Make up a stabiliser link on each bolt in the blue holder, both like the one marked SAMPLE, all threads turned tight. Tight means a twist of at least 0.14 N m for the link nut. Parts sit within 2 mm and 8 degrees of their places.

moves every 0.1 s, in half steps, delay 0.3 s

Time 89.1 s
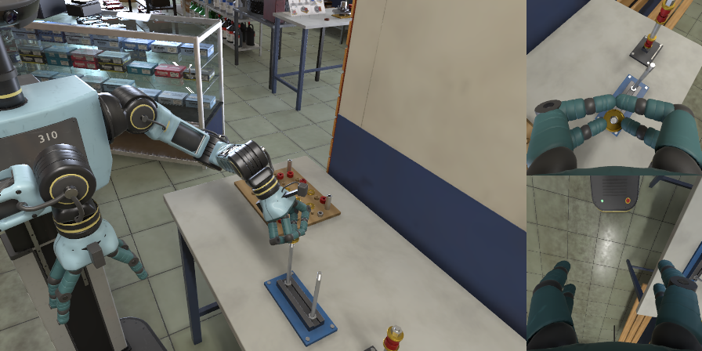C534 R440628353500600500574500567112t519434631i519566631m481566631r481434631e373585319 L530653409557578473457500410000t519508605i519494604m481483610r481517610e471643487

L497520502499500498500t500501501i500499501m500511493r500489493
L497526502497500495500t500504503i500495504m500506497r500494497
L496528500495500489500t500506504i500492505m500503499r500497499
L494528502493500485500m500502499r500498499
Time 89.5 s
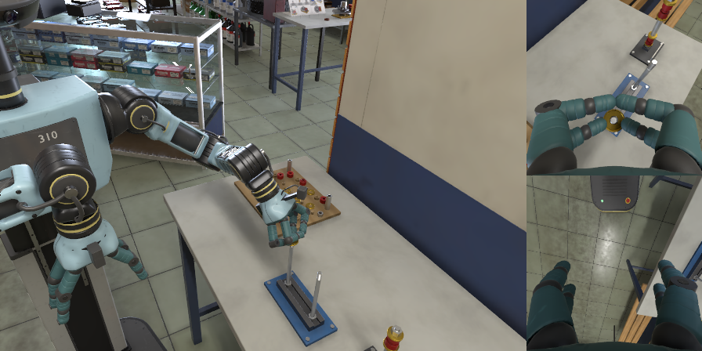C534 R440628353500600500574500567112t519434631i519566631m481566631r481434631e373585319 L530655409557578473457500410000t519508605i519494604m481483610r481517610e470643487

L494526502492500479500m500503499r500497499
L494526502488500474500
L492526503486500471500m500504499e448514531
L492530503486500471500r500496498
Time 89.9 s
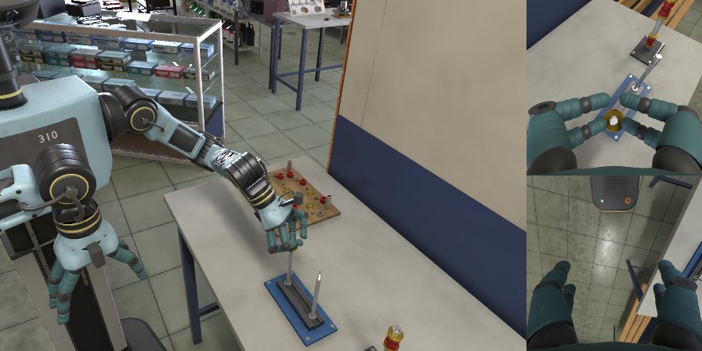C534 R440628353500600500574500567112t519434631i519566631m481566631r481434631e373585319 L530660409562573471457500409011t519514609i519487608m481483610r481517610e465646490

L492544503487500473500m500505498
L492560503490500478500r500495497
L492576503m500505497
L494584502m500506497r500494497e458518498
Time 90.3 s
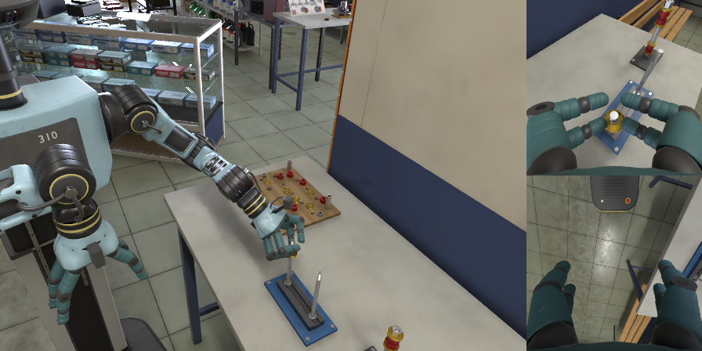C534 R440628353500600500574500567112t519434631i519566631m481566631r481434631e373585319 L530664409571562467458500409012t519514609i519486609m481483611r481517610e458648494

L496584500m500506496e468516494
L496578500499502498500r500494496e476514492
L496566500m500507496r500493496e480514491
L496554500e485512491
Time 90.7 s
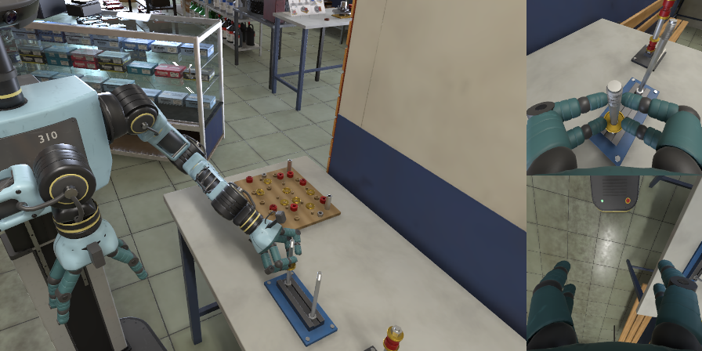C534 R440628353500600500574500567112t519434631i519566631m481566631r481434631e373585319 L529675409576555465458500409012t519514609i519486609m481483611r481517610e450651495

L496540500m500507495r500492495e490508492
L496528500t500506500i500493500m500502495r500498495
Lt500512501i500488502m500495497r500505497
L498508501i500489501m500494497r500507497
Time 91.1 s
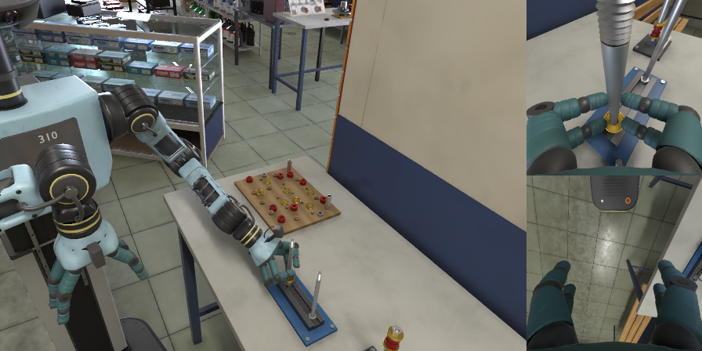C534 R440628353500600500574500567112t519434631i519566631m481566631r481434631e373585319 L529687409576554464457500410012t519514609i519486609m481483610r481517610e446654493

Lm500493499r500508500
Lt500502500m500494502r500506502
L497498499
Lr500502502
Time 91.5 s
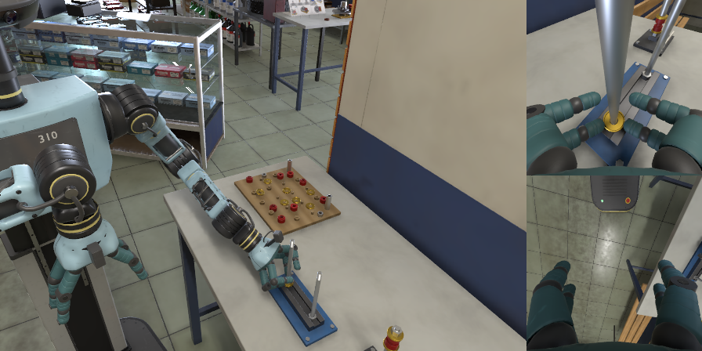C534 R440628353500600500574500567112t519434631i519566631m481566631r481434631e373585319 L529689409576555464457500410032t519525610i519476610m481479607r481521607e445654493

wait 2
L484492508
L467486516i500501500m500501500r500499500
L444480528t500498499i500504499m500504499r500496499
L430474542500498500500t500499500i500501500m500501500r500499500e447478548
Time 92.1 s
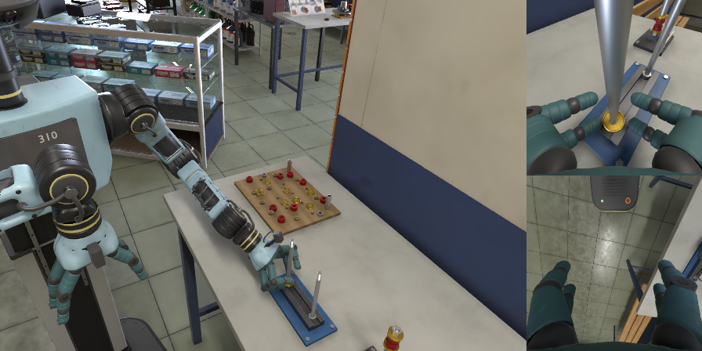C534 R440628353500600500574500567112t519434631i519566631m481566631r481434631e373585319 L529689409576555464457500410035t519526610i519474610m481475609r481525610e445654493

L435468572t500498499i500503499m500503499r500497499e444456569
L455462604501496502500t500501500i500499500m500499500r500501500
L494464632503496505500t500501500
L532468648504494507500t500501500e471414578
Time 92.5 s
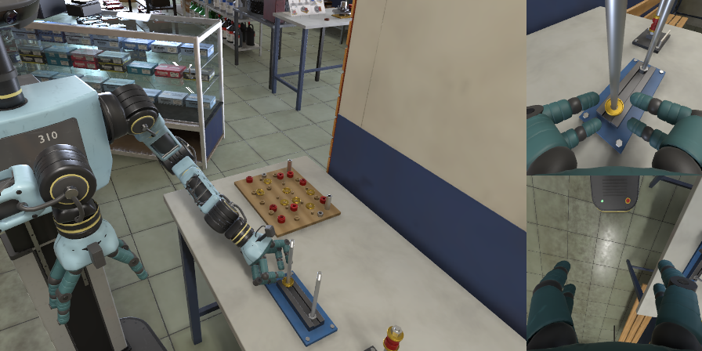C534 R440628353500600500574500567112t519434631i519566631m481566631r481434631e373585319 L523687413576555464457500410032t519524609i519476609m481477609r481523609e440652497

L563474654504494507500e480428558
L580480655504492507500e481448538
L587484658503492505500e486466523
L588486660503492505500e492478514
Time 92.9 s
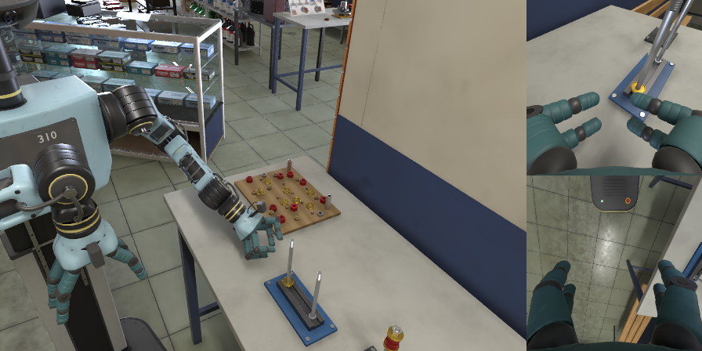C534 R440628353500600500574500567112t519434631i519566631m481566631r481434631e373585319 L519682431575557466459500409033t519525609i519476609m481476609r481524609e433641511

L583490663503490505500e499484510
L578494666503490505500e507496503
L570498669504490507500e507510493
L564500671504492507500e511530481
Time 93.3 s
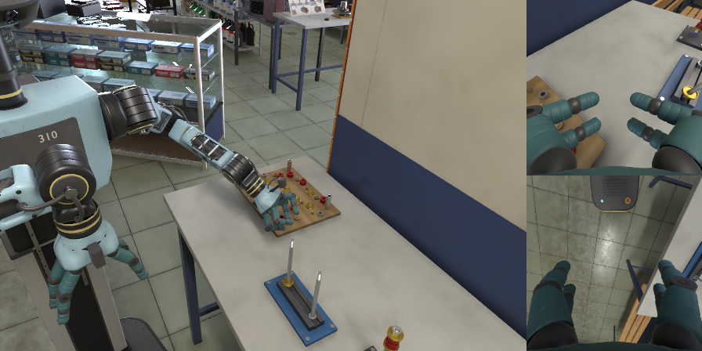C534 R440628353500600500574500567112t519434631i519566631m481566631r481434631e373585319 L533680456573561469461500408033t519525609i519476609m481476609r481524609e431633516

L550506672503492508500e516528480
L540510671502492506500e526516488
L527516665502492506500
L519518656503492505500
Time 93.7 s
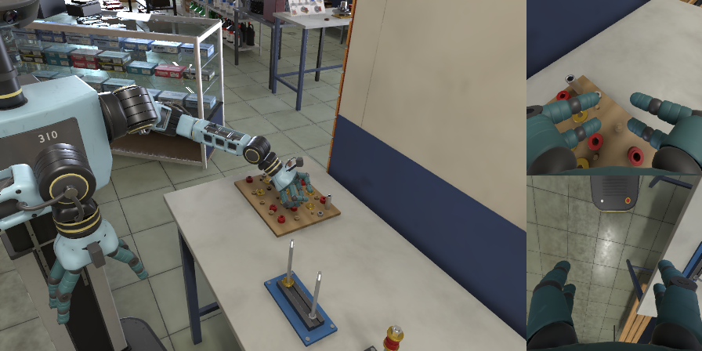C534 R440628353500600500574500567112t519434631i519566631m481566631r481434631e373585319 L546680485572565474466500406033t519525609i519476609m481476609r481524609e432634515

L509520637503492505500
L502524615503494505500
L499526584
L498528556502496503500
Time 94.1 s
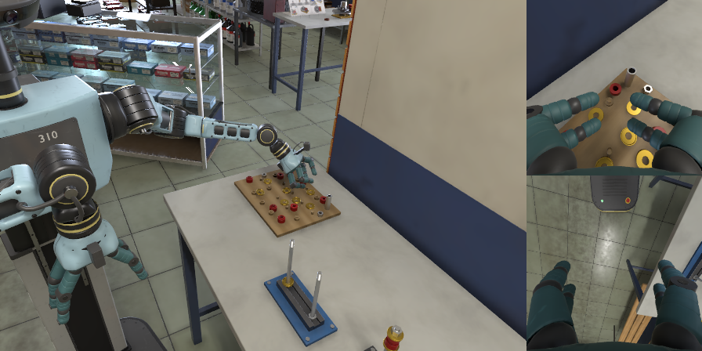C534 R440628353500600500574500567112t519434631i519566631m481566631r481434631e373586319 L551682511570567477469499405033t519525609i519476609m481476609r481524609e437634515

L496520531
L497512514
L496504505
hold
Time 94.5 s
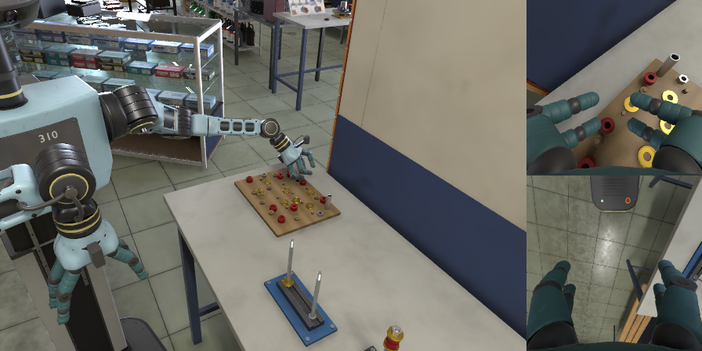C534 R440628353500600500574500567112t519434631i519566631m481566631r481434631e373586319 L551686524569569479471499404033t519525609i519476609m481476609r481524609e441635514

hold
hold
hold
L500506500
L502514499
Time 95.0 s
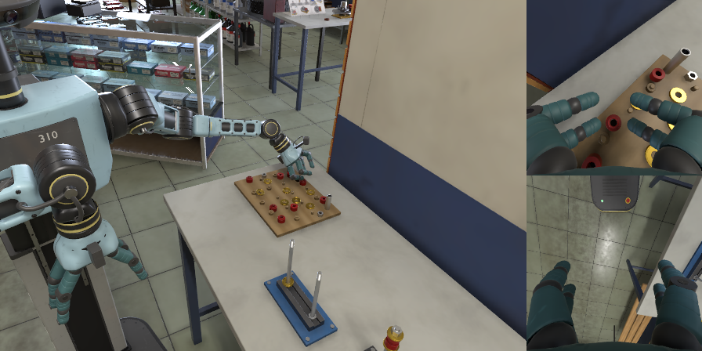C534 R440628353500600500574500567112t519434631i519566631m481566631r481434631e373586319 L551688526569569480472500404033t519525609i519476609m481476609r481524609e441635514

L502522499
L502528499
L500528500
L498526501
L497520499
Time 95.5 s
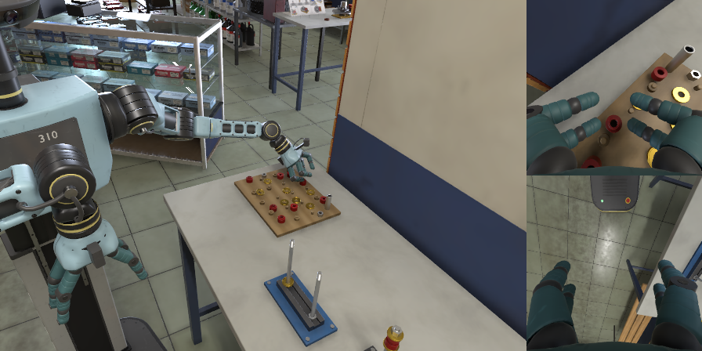C534 R440628353500600500574500567112t519434631i519566631m481566631r481434631e373586319 L552690526569569479472500404033t519525609i519476609m481476609r481524609e443636512

L497512499
hold
hold
hold
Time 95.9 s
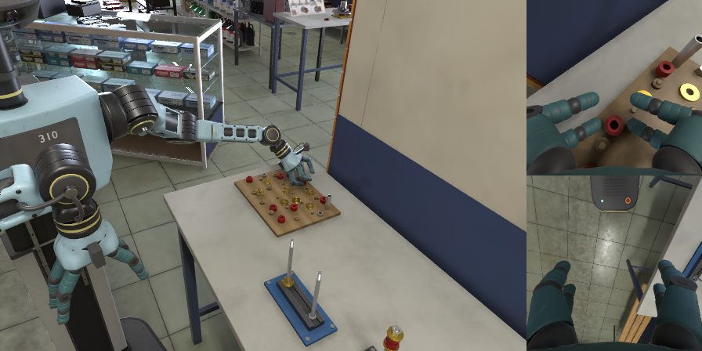C534 R440628353500600500574500567112t519434631i519566631m481566631r481434631e373586319 L552694526569569479472500404033t519525609i519476609m481476609r481524609e444638511

Lt500495500i500505500m500505500r500495500
hold
L498498501t500495500i500505500m500505500r500495500
Lt500499500i500501500m500501500r500499500
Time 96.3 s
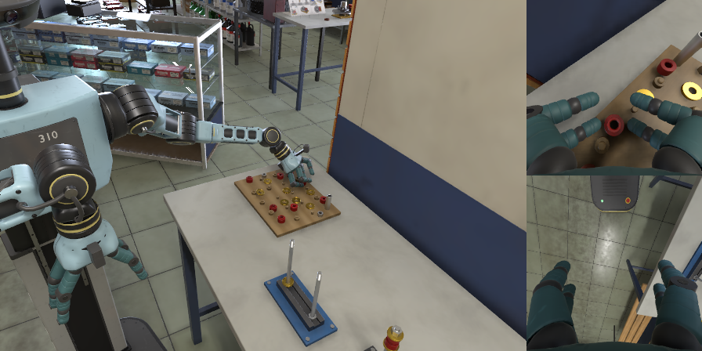C534 R440628353500600500574500567112t519434631i519566631m481566631r481434631e373586319 L552695526569569480472500404033t519525609i519476609m481476609r481524609e444638511

Lt500497498i500505497m500505497r500495497
L497498499t500494496i500510494m500510494r500490494
Lt500491494i500513491m500513491r500486491
Lt500494496i500509494m500512492r500488492
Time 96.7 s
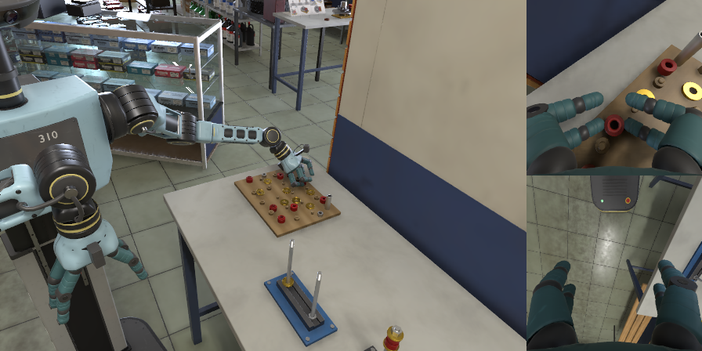C534 R440628353500600500574500567112t519434631i519566631m481566631r481434631e373586319 L552695526569569480472500404023t519520609i519481609m481481609r481520609e444638511

Lt500498498i500503498m500509494r500491494
Lt500504503i500492507m500501502r500500502
hold
hold
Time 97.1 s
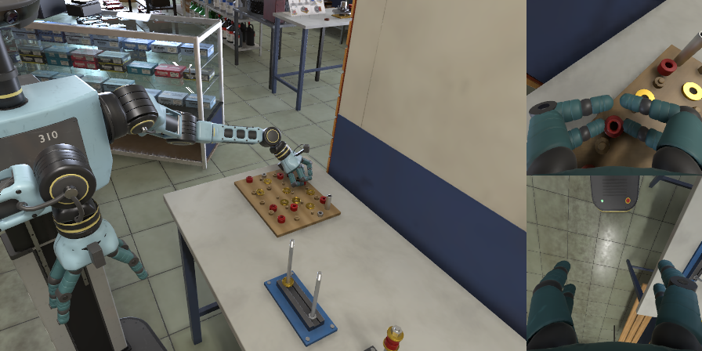C534 R440628353500600500574500567112t519434631i519566631m481566631r481434631e373586319 L552695526569569480472500404005t519513606i519492602m481482608r481517608e444638511

Lt500501501
L497492499r500498500
L497478499m500503499r500497499
L495460489
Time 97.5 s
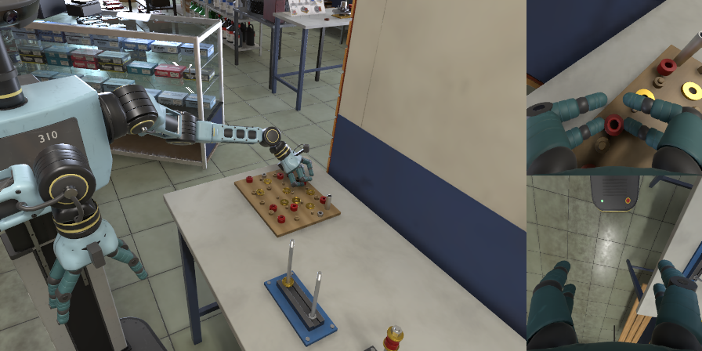C534 R440628353500600500574500567112t519434631i519566631m481566631r481434631e373586319 L552695526569569480472500404017t519517609i519484609m481481610r481519610e444638511

L491444468
L486436438500502500500m500504498r500496499
L480432406r500496498e455490515
L478428379500504500500m500504497e455498507
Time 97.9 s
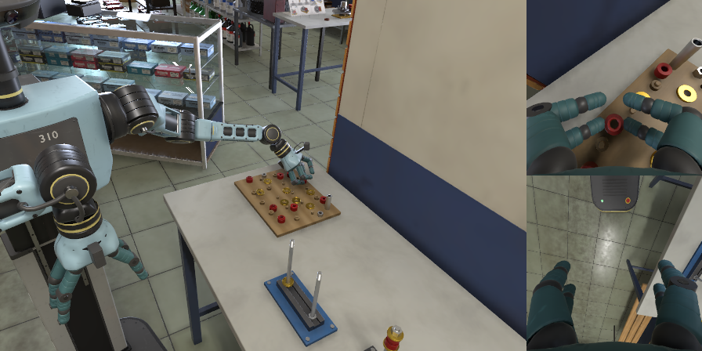C534 R440628353500600500574500567112t519434631i519566631m481566631r481434631e373586319 L552692525569570480472500404017t519517609i519484609m481482610r481519610e443637512

L474428358e460518492
L471426346499504498500r500496497e470528483
L471428338499504498500m500505497
L470430337r500495497
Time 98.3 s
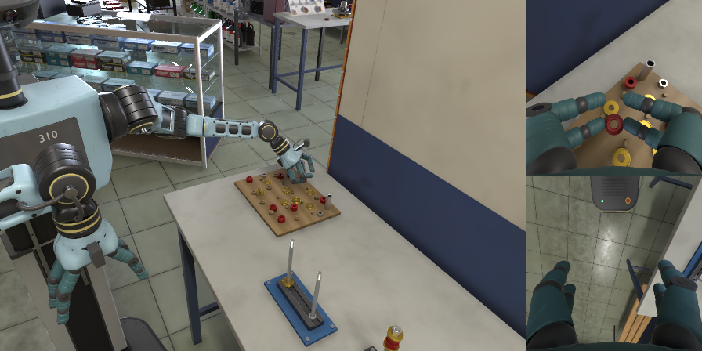C534 R440628353500600500574500567112t519434631i519566631m481566631r481434631e373585319 L549680508568570479471500404017t519517609i519483609m481482610r481518610e435636514

L469432335m500505497
L467434333498504501500
L469436332e545512485
L468440331497504499500r500495497e561510480
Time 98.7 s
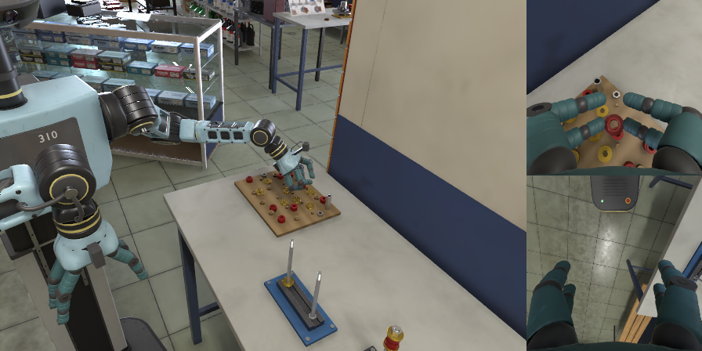C534 R440628353500600500574500567112t519434631i519566631m481566631r481434631e373585319 L545671485568570479470501405017t519517609i519483609m481482610r481518610e432639512

L468442331499504498500m500506496e576506478
L468444331499504498500e592502470
L466446332e610494463
L467450336498504501500r500494497e619484455
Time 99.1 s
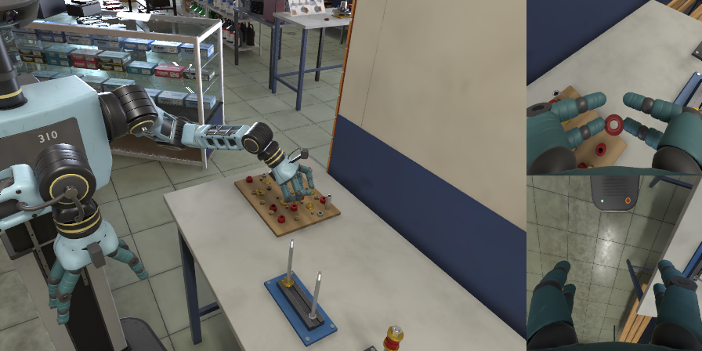C534 R440628353500600500574500567112t519434631i519566631m481566631r481434631e373585319 L541661459568570478468500405017t519517609i519483609m481482610r481518609e438641510

L469456344e621476449
L473464361500504500500m500506496
L476474380
L479486404
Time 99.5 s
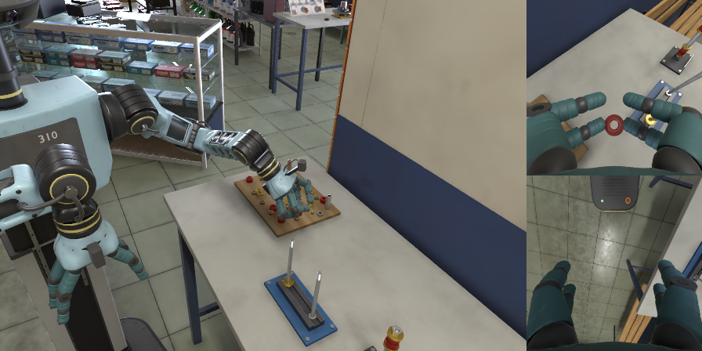C534 R440628353500600500574500567112t519434631i519566631m481566631r481434631e373585319 L536653432568570476467500406017t519517609i519483609m481482609r481518609e454641504

L484498430m500507496
L487506454r500493496
L493506474
hold
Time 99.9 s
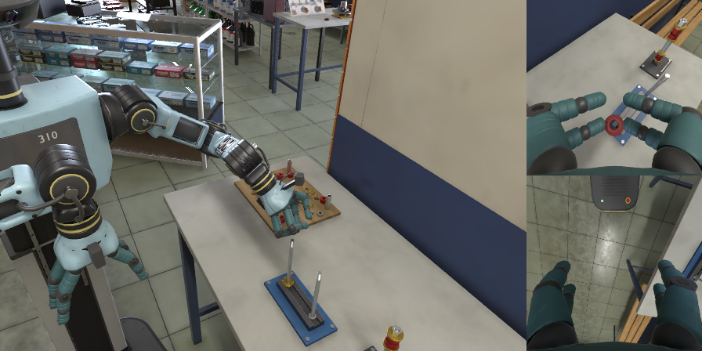C534 R440628353500600500574500567112t519434631i519566631m481566631r481434631e373585319 L533650413568570476466501406017t519517609i519483609m481482609r481518609e470637495

hold
hold
L496498500500502500500
hold
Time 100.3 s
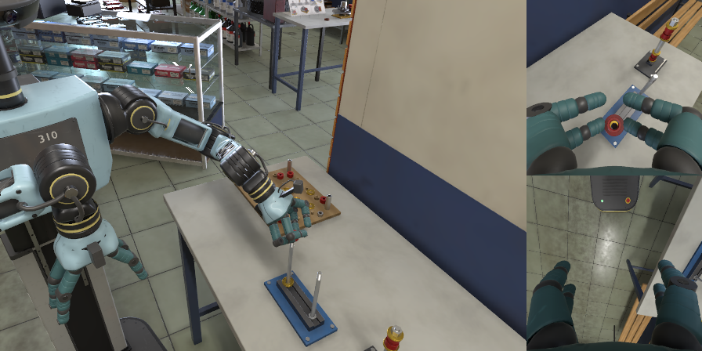C534 R440628353500600500574500567112t519434631i519566631m481566631r481434631e373585319 L532651409567570476466500406017t519517609i519483609m481482609r481518609e473638491

hold
L496502500m500508496r500492496
L494504502
L494508502
L494508502
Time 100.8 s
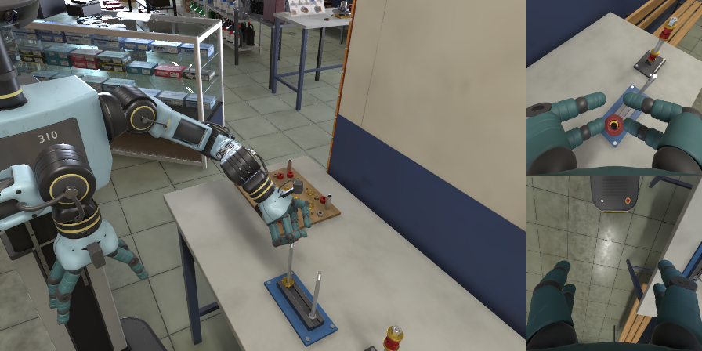C534 R440628353500600500574500567112t519434631i519566631m481566631r481434631e373585319 L532651409567570475465500406017t519517609i519483609m481482609r481518609e473638491

L496510500m500508496
L496512500e499498506
L496516500
L496522500499500498500
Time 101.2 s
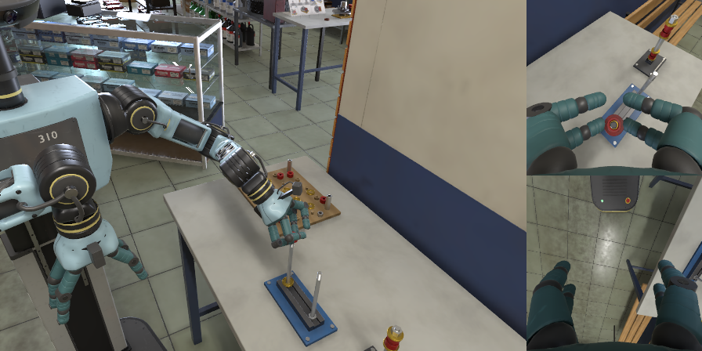C534 R440628353500600500574500567112t519434631i519566631m481566631r481434631e373585319 L531652409567570475465500406017t519517609i519483609m481482609r481518609e472638492

L496528500497500495500r500492495
L497534502495500489500
L496536500493500481500m500509495
L496540500492500477500
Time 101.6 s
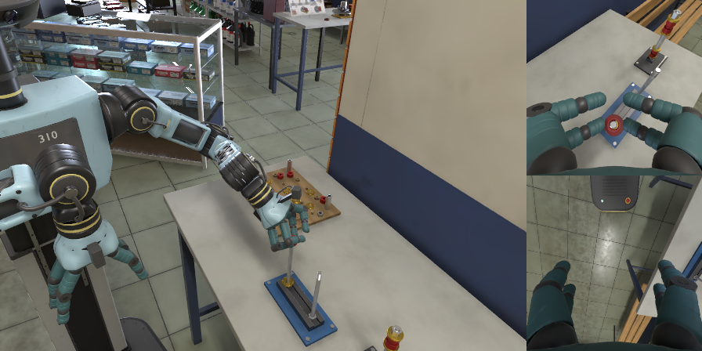C534 R440628353500600500574500567112t519434631i519566631m481566631r481434631e373585319 L531655409567569475465500406017t519517609i519483609m481482609r481518609e471638493

L496548500490500473500
L494560502491500475500e442538509
L494576502493500481500r500492496e435546499
L494588502e440546491
